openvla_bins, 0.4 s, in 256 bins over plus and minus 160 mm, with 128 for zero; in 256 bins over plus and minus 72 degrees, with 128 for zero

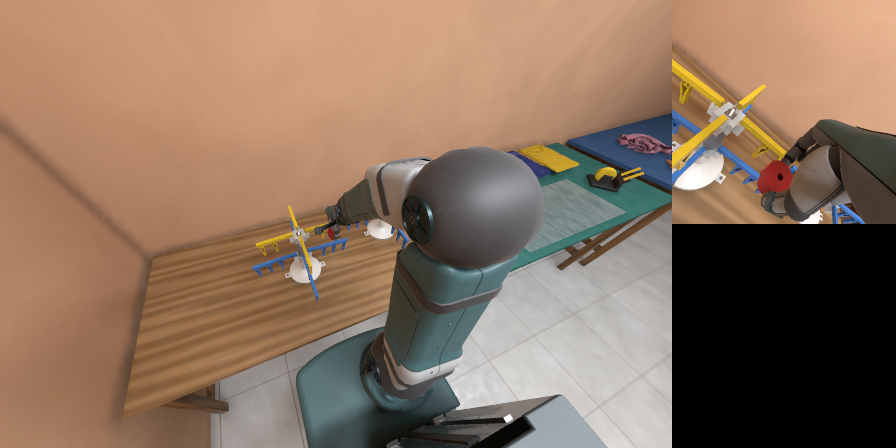R -7 25 761, 0 67 74, -27 -71 65, 21, tips 15 21 124, 15 70 125, 7 44 63. Base. Head -20 48. Camera 881, 0 -68 -74

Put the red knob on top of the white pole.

55 102 130 128 116 116 14 128 128 128 128 128 128 128 128 128 128 128 128 128 128
